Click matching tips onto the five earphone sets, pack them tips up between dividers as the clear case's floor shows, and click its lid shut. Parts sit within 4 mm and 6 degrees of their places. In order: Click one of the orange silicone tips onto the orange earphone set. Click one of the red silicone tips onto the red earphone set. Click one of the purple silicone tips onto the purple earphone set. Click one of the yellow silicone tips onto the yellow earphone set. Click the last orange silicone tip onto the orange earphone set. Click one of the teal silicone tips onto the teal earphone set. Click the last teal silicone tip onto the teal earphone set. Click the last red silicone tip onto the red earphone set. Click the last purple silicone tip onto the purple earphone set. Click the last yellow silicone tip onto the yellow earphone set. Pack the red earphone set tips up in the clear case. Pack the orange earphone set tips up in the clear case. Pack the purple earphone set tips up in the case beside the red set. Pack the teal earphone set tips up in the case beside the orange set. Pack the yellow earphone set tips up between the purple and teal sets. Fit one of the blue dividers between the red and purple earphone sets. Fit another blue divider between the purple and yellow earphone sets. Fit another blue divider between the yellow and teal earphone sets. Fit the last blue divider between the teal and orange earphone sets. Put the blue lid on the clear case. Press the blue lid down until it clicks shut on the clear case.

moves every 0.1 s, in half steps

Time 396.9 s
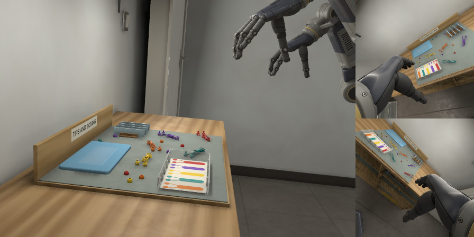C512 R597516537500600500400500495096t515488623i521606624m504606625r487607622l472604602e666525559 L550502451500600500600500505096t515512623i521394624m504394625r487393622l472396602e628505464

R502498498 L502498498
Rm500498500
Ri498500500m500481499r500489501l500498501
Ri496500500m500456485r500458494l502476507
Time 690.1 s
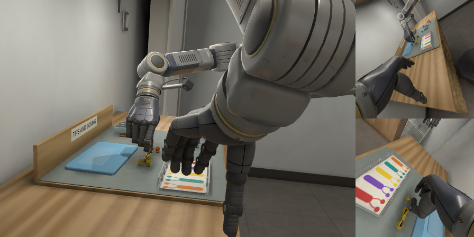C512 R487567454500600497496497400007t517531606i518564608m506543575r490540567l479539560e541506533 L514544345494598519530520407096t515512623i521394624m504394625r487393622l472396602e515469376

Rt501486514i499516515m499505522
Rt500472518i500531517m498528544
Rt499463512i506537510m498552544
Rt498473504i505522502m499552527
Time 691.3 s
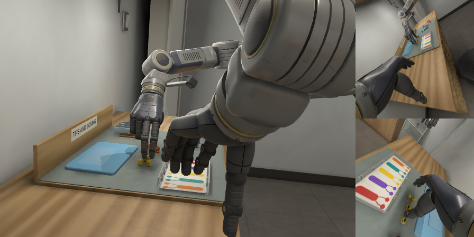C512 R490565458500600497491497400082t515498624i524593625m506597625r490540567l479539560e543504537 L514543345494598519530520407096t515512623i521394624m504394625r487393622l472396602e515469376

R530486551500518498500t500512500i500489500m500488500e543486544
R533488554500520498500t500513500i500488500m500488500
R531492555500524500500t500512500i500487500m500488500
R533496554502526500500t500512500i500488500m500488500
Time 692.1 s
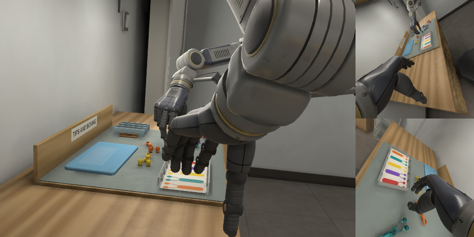C512 R503563482500600498455498411031t515524625i524570625m506571625r490540567l479539560e569497556 L514543345494598519530520407096t515512623i521394624m504394625r487393622l472396602e515469376

R531500555502528500500t500503500e561478523
R533498554500526500500t500507498i499496499m500495499r500501499l500500499e562478519
R533498554500526500500t500502500i500499500m500499500l500500499e563482517
R532500552502528500500l501500500
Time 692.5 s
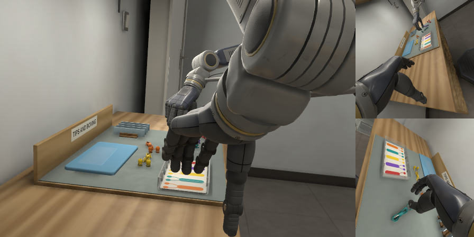C512 R510563494500600498437498422024t515528624i523567625m506567625r490540566l479539559e583493561 L514543345494598519530520407096t515512623i521394624m504394625r487393622l472396602e515469376

R532500552502528500500l500500501
R533498554500526500500
R531498555500526500500e560480501
R531500555502528498500
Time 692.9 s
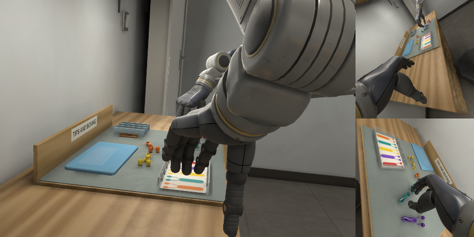C512 R517563506500600499422499437026t515526625i524567625m506568625r490541566l478539560e598489562 L514543345494598519530520407096t515512623i521394624m504394625r487393622l472396602e515469376

R533500554502528498500
R532500552500526500500l501500500
R532502552500526500500e556482492
R533506554502524500500
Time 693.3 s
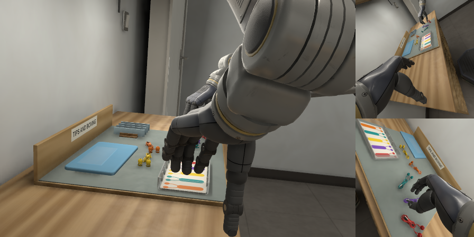C512 R523563518500600499411500454026t515526625i524567625m506568625r490541566l479539560e611485561 L514543345494598519530520407096t515512623i521394624m504394625r487393622l472396602e515469376

R531510555502522500500
R530516551500520500500
R527520547500518500500
R523518538502514500500
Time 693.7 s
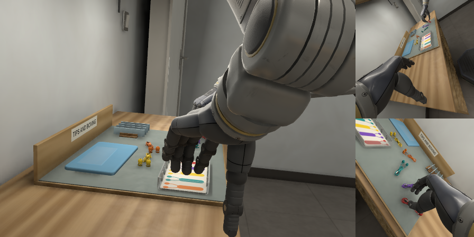C512 R529567529500600499405500468026t515526625i524567625m506568625r490541566l479539560e622485558 L514543345494598519530520407096t515512623i521394624m504394625r487393622l472396602e515469376

R516512525502508500500e513498495
R508506510500504500500
hold
hold
R502498500
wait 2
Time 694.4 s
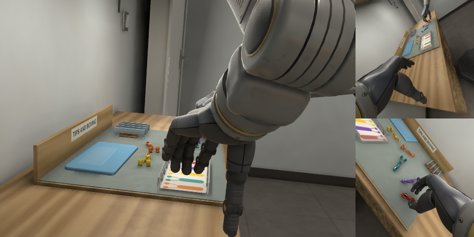C512 R531569532500600500404500471026t515526625i524567625m506568625r490541566l479539560e624485557 L514543345494598519530520407096t515512623i521394624m504394625r487393622l472396602e515469376

hold
hold
hold
hold
hold
R502498498
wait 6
R503508497t500506500i500495500m500495500
R505516497
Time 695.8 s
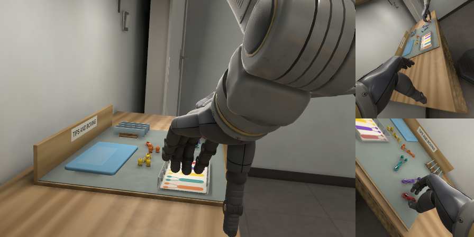C512 R531570531500600500404500471021t515529625i524565626m506565625r490541566l479539560e624486557 L514543345494598519530520407096t515512623i521394624m504394625r487393622l472396602e515469376

R503518497i500494500m500495500
R502516500t500505500i500494500m500495500
R502510500t500505500i500494500m500495500
R502504500t500505500i500494500m500495500
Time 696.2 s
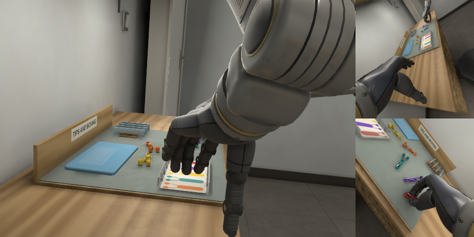C512 R531573531500600500404500471011t515534625i524559626m506560626r490541566l479539560e623488557 L514543345494598519530520407096t515512623i521394624m504394625r487393622l472396602e515469376

Rt500502499i500498499m500499499
Rt500508497i499496498m500497498r500500499l500500499
Rt501513495i498495497m500495497r500500497l500500497
Rt501516494i498493497m500494497l501500497
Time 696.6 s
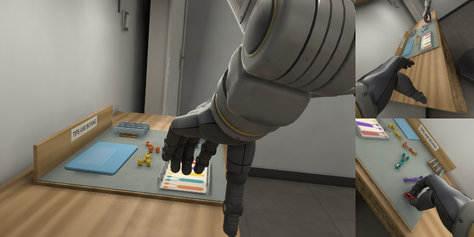C512 R531573531500600500404500471009t515535624i524558625m506559625r490540564l479539558e623488558 L514543345494598519530520407096t515512623i521394624m504394625r487393622l472396602e515469376

Rt502515495r500500497
Rt502514496i499493498r500500497l501501497
R500494500
R500488500r500500497l500500498
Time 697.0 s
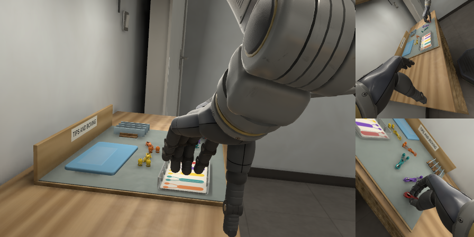C512 R531572531500600500404500471008t515535624i524558625m506559625r490540561l479540555e623488557 L514543345494598519530520407096t515512623i521394624m504394625r487393622l472396602e515469376

R502482500r500501497l500500498
R502478500
R502484500
Rr500501498l500501498
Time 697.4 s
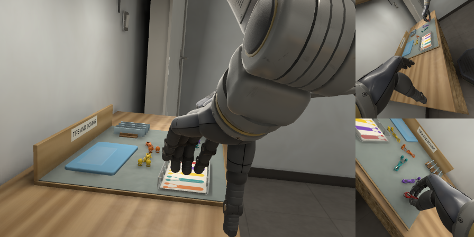C512 R531569531500600500404500471008t515535624i524558625m506559625r490541558l479540553e624486557 L514543345494598519530520407096t515512623i521394624m504394625r487393622l472396602e515469376

hold
hold
R498490482500494500500r500501499l500501499e486490503
R494480462500488500500e481482506
R488470437500478500500e465482510
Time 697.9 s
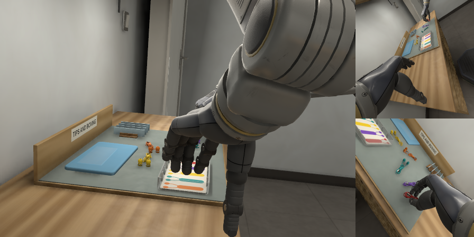C512 R530567528500600500406500467008t515535624i524558625m506559625r490542556l478542551e622484557 L514543345494598519530520407096t515512623i521394624m504394625r487393622l472396602e515469376

R485466415500466500500
R482476402500456502500
R481490396500448500500e416518519
R480496392500444500500e401526516
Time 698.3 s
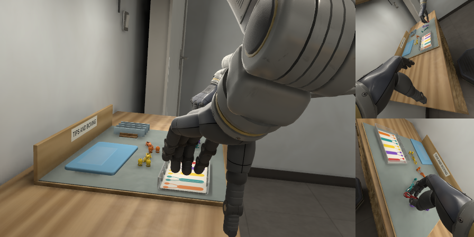C512 R526562507500600500421500438008t515535624i524558625m506559625r490543556l478542551e609485561 L514543345494598519530520407096t515512623i521394624m504394625r487393622l472396602e515469376

R478498392500442500500e389530508
R480500394500442500500e383534497
R481500396498444500500e380534488
R481500398498448500500e382530477
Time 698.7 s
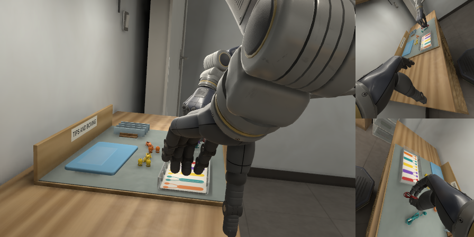C512 R521562484501600500455500411008t515535624i524558625m506559625r490543556l478542551e584491561 L514543345494598519530520407096t515512623i521394624m504394625r487393622l472396602e515469376

R483502403500454500500e386528466
R486506417500464500500e403524462
R487506433498474500500e427518465
R492506455498484502500
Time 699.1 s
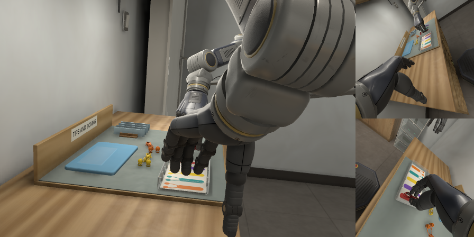C512 R518564465501600500483500401008t515535624i524558625m506559625r490543556l478542551e562496553 L514543345494598519530520407096t515512623i521394624m504394625r487393622l472396602e515469376

R498504472498492502500
R499500486500496500500
hold
hold
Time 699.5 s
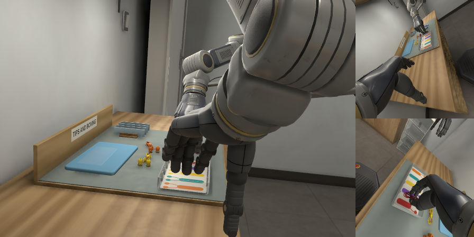C512 R517564461501600500487500401008t515535624i524558625m506559625r490543556l478542551e558497550 L514543345494598519530520407096t515512623i521394624m504394625r487393622l472396602e515469376

hold
hold
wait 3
R506512501
R508524500498502502500
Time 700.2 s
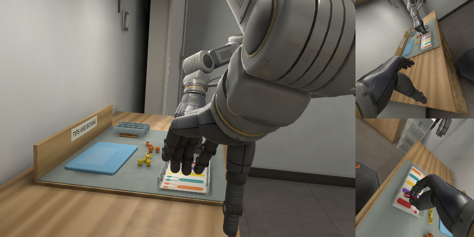C512 R517565461501600500487500401008t515535624i524558625m506559625r490543556l478542551e558498551 L514543345494598519530520407096t515512623i521394624m504394625r487393622l472396602e515469376

R504528501
R502528502
R502522500e492506493
R502516500e495502497
